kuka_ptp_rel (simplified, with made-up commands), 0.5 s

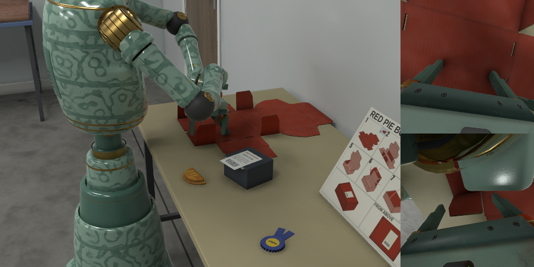R joints 44 24 -70 100 92 -118 17, 350 -89 837, -14 1 -99, 99 -1 -14, 110. L joints 76 6 -123 88 61 -73 129, 440 20 799, 42 1 -91, 0 -100 -2, 109. Torso joints 392. Base. Camera -167 -1721 1638, 26 87 -43, 95 -30 -2

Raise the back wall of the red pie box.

R: PTP_REL {A1 -0.96, A2 -0.41, A3 0.10, A4 -1.97, A5 -2.08, A6 1.93, A7 -2.42}
L: PTP_REL {A1 -0.84, A2 -0.38, A3 -0.10, A4 -1.51, A5 -0.59, A6 0.91, A7 -0.78}
L: GRIP(110.0)
SET_torso({t1 -1.0})
SET_base({forward 0.0, left 0.1, turn_left 0.05})
